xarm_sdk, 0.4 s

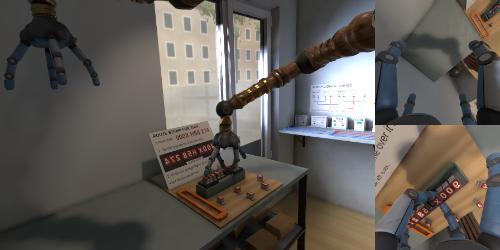R 647 -282 97, 0 1 -100, -100 1 0, 23, tips 0 -22 179, 140 0 162, 0 21 179, -139 0 163. L 763 340 534, 0 0 -100, 0 -100 0, 195, tips 0 110 179, 110 0 179, 0 -110 179, -110 0 179. Base. Camera 43 412 483, 78 -60 -18, -62 -78 -8
right.set_servo_cartesian([647.2, -281.8, 96.7, 179.9, 0.3, -90.7])
right.set_gripper_position(101)
right.move_thumb(0.0, -21.8, 178.8)
right.move_index(139.6, -0.1, 162.3)
right.move_middle(0.1, 21.1, 179.0)
right.move_ring(-139.1, -0.1, 163.0)
left.set_servo_cartesian([763.1, 339.8, 534.2, -179.9, 0.1, 0.0])
left.set_gripper_position(850)
left.move_thumb(0.0, 109.7, 178.9)
left.move_index(109.8, 0.0, 178.8)
left.move_middle(0.0, -109.8, 178.8)
left.move_ring(-109.8, 0.0, 178.8)
base.move(0.0, 0.0, 0.0)

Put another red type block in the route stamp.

right.set_servo_cartesian([646.7, -281.7, 90.5, 179.9, 0.3, -90.7])
right.set_gripper_position(36)
right.move_thumb(0.0, -20.9, 178.1)
right.move_index(139.7, -0.1, 162.2)
right.move_middle(0.1, 18.5, 177.5)
right.move_ring(-139.0, -0.1, 163.1)
left.set_servo_cartesian([763.3, 339.9, 534.1, -180.0, 0.2, 0.0])
